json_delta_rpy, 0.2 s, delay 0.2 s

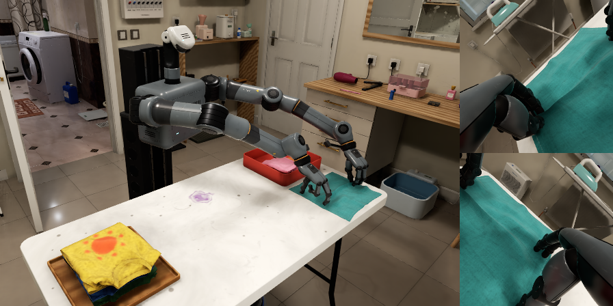R 689 64 16, 3 -1 -100, 98 -20 3, 89, tips 17 -9 123, 28 97 125, 6 97 125, -13 40 67. L 787 267 15, 6 -3 -100, -89 45 -7, 0, tips 18 -42 122, 24 -58 124, 6 -57 124, -14 -43 57. Base. Camera 982 -1097 735, -46 78 -43, 85 52 4

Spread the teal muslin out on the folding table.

{"right": {"position": {"x": 0.8, "y": -0.6, "z": 8.8}, "grip": 0.77, "thumb": {"thumb_x": -0.2, "thumb_y": 3.4, "thumb_z": 0.0}, "index": {"index_x": 0.4, "index_y": -1.6, "index_z": 0.5}, "middle": {"middle_x": 0.0, "middle_y": -2.6, "middle_z": 0.0}}}
